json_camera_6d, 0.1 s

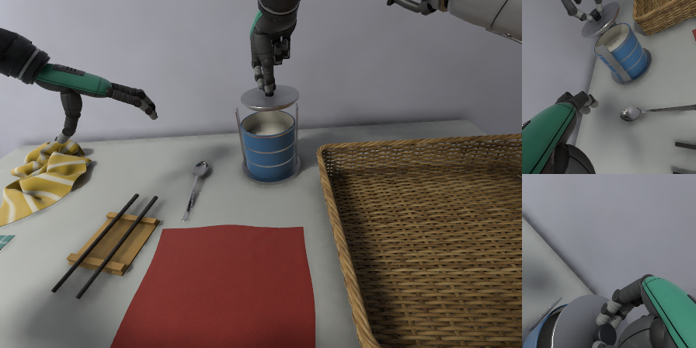R 11 -179 455, 10 76 64, -20 -62 76, 18, tips 15 29 124, 24 59 125, 6 64 125, -10 43 56, -22 42 51. L -297 -84 463, 8 76 64, -88 36 -31, 96, tips 15 36 106, 21 -130 107, 4 -130 108, -12 -130 105, -30 -123 86. Base. Head 20 26. Camera 368, -9 -76 -64
{"right": {"position": [0.011, -0.179, 0.455], "rotation": [-0.974, 0.203, -0.096, -0.204, -0.617, 0.760], "gripper": 0.018, "thumb": [0.015, 0.029, 0.124], "index": [0.024, 0.059, 0.125], "middle": [0.006, 0.064, 0.125], "ring": [-0.010, 0.043, 0.056], "little": [-0.022, 0.042, 0.051]}, "left": {"position": [-0.297, -0.084, 0.463], "rotation": [0.467, 0.543, -0.698, -0.881, 0.357, -0.311], "gripper": 0.096, "thumb": [0.015, 0.036, 0.106], "index": [0.021, -0.130, 0.107], "middle": [0.004, -0.130, 0.108], "ring": [-0.012, -0.130, 0.105], "little": [-0.030, -0.123, 0.086]}, "base": [0.000, 0.000, 0.000], "head": [0.349, 0.452]}

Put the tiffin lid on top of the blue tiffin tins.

{"right": {"position": [0.004, -0.178, 0.456], "rotation": [-0.974, 0.203, -0.096, -0.204, -0.620, 0.758], "gripper": 0.003, "thumb": [0.017, 0.048, 0.118], "index": [0.022, 0.051, 0.122], "middle": [0.006, 0.054, 0.121], "ring": [-0.010, 0.042, 0.056], "little": [-0.022, 0.042, 0.051]}, "left": {"position": [-0.297, -0.083, 0.462], "rotation": [0.467, 0.543, -0.698, -0.881, 0.357, -0.311], "gripper": 0.096, "thumb": [0.016, 0.036, 0.107], "index": [0.021, -0.130, 0.107], "middle": [0.004, -0.130, 0.108], "ring": [-0.012, -0.131, 0.105], "little": [-0.030, -0.125, 0.083]}, "base": [0.000, 0.000, 0.000], "head": [0.349, 0.454]}
